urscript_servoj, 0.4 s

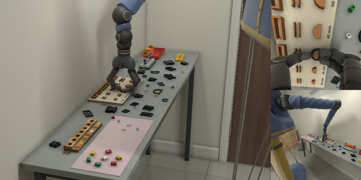R joints 87 65 -132 102 -46 -10 -37, 578 -549 15, 1 -1 -100, -94 34 -1, 23, tips 0 -25 159, 15 21 160, -15 21 160. Torso joints 879. Base. Camera 647 1338 722, -6 -93 -35, -100 6 1
servoj([1.5135, 1.1344, -2.2970, 1.7720, -0.8057, -0.1827, -0.6430])
rq_move(217)
set_thumb([0.000, -0.025, 0.159])
set_index([0.015, 0.021, 0.160])
set_middle([-0.015, 0.021, 0.160])
set_torso([0.879])
set_base([0.000, 0.000, 0.0000])

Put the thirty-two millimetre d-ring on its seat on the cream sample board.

servoj([1.5135, 1.1347, -2.2973, 1.7734, -0.8052, -0.1836, -0.6425])
rq_move(211)
set_thumb([0.000, -0.027, 0.159])
set_index([0.015, 0.023, 0.160])
set_middle([-0.015, 0.023, 0.160])
set_base([0.000, 0.000, -0.0003])
